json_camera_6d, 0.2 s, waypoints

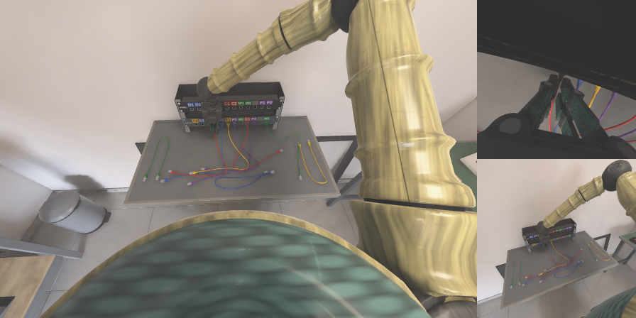R -117 -151 839, -1 49 87, 100 -4 4, 10. Base. Head -3 54. Camera 673, 0 -59 -81
{"arm": {"position": [-0.117, -0.151, 0.839], "rotation": [-0.048, -0.870, 0.490, 0.999, -0.035, 0.035], "gripper": 0.010}, "base": [0.000, 0.000, 0.000], "head": [-0.048, 0.940]}

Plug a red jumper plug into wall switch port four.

{"arm": {"position": [-0.117, -0.151, 0.838], "rotation": [-0.048, -0.870, 0.490, 0.999, -0.035, 0.035], "gripper": 0.021}, "base": [0.000, 0.000, 0.000], "head": [-0.048, 0.939]}
